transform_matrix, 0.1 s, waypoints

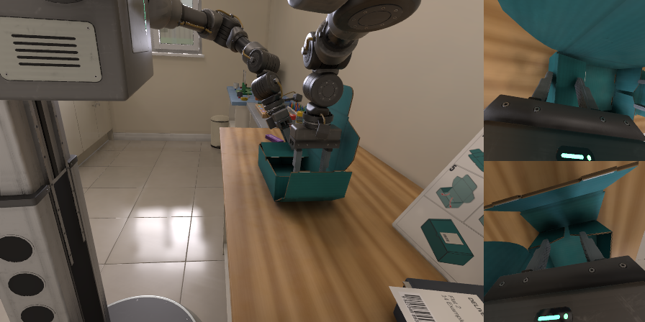R 511 -12 85, 1 0 -100, -100 8 -1, 57. L 548 209 80, 41 -29 -86, -19 -95 24, 45. Base. Camera 211 -578 366, 20 90 -39, 98 -19 5
right matrix: -0.075 -0.997 0.007 0.511 -0.997 0.075 0.001 -0.012 -0.002 -0.007 -1.000 0.085; gripper: 0.057
left matrix: 0.894 -0.186 0.408 0.548 -0.065 -0.954 -0.294 0.209 0.443 0.237 -0.865 0.080; gripper: 0.045
base: 0.000 0.000 0.000

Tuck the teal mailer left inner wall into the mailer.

right matrix: -0.072 -0.997 0.002 0.511 -0.997 0.072 -0.003 -0.013 0.003 -0.002 -1.000 0.077; gripper: 0.058
left matrix: 0.896 -0.136 0.422 0.547 -0.067 -0.982 -0.174 0.211 0.438 0.128 -0.890 0.064; gripper: 0.031
